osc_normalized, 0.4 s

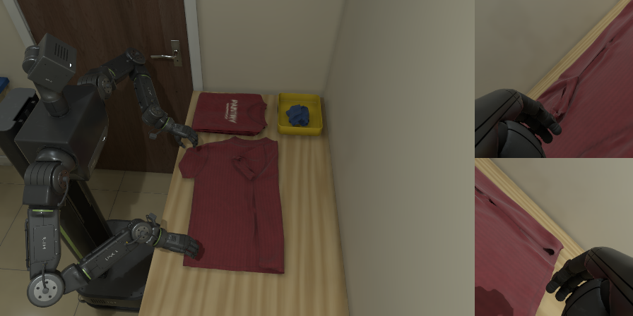R 454 -247 89, 25 1 -97, 97 4 25, 35, tips 13 16 105, 18 63 105, 3 64 105, -10 64 102, -24 65 92. L 382 228 100, 28 -3 -96, -95 11 -28, 36, tips 13 -15 104, 18 -64 105, 3 -63 105, -11 -64 102, -23 -66 92. Base. Camera 665 -821 1265, -5 65 -76, 100 8 1

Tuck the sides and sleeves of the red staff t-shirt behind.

[0.014, 0.004, -0.006, -0.001, 0.005, 0.000, 0.13, 0.000, 0.000, 0.000, 0.000, 0.000, 0.000, 0.000, 0.000, 0.000, 0.000, 0.000, 0.000, 0.000, 0.000, 0.000, 0.014, 0.004, -0.007, -0.001, 0.004, 0.000, 0.10, 0.000, 0.000, 0.000, 0.000, 0.000, 0.000, 0.000, 0.000, 0.000, 0.000, 0.000, 0.000, 0.000, 0.000, 0.000, 0.007, 0.002, 0.000]
